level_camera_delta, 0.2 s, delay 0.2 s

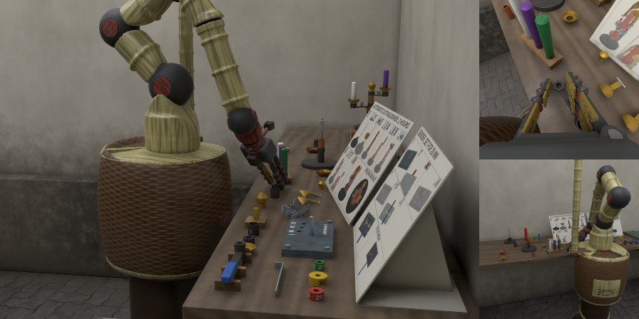R 110 467 1793, 37 76 54, 82 1 -58, 35. Camera 499, 0 22 98, 100 1 0

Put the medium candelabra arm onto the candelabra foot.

R499500501500501500465
